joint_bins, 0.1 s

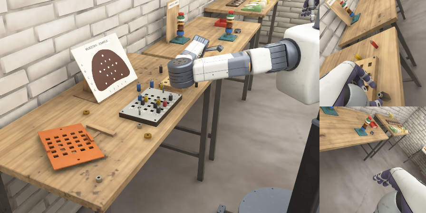R joints 118 74 -73 128 -94 113 -106, 398 -341 327, 0 0 -100, 88 -48 0, 96, tips 15 -12 123, 21 106 124, 4 106 125, -13 107 122, -28 104 102. L joints 66 69 -70 120 65 -59 29, 513 249 71, 0 0 -100, -91 42 0, 13, tips 15 -27 125, 15 -67 126, 6 -43 74, -10 -40 66, -21 -39 59. Torso joints 656. Base. Camera -732 1107 726, 77 -40 -49, -46 -89 0

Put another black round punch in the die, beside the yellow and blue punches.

128 128 128 128 128 128 128 255 128 128 128 128 128 128 128 128 128 128 128 128 128 128 128 125 128 127 128 123 132 130 35 128 128 128 128 128 128 128 128 128 128 128 128 128 128 128 128 128 128 128
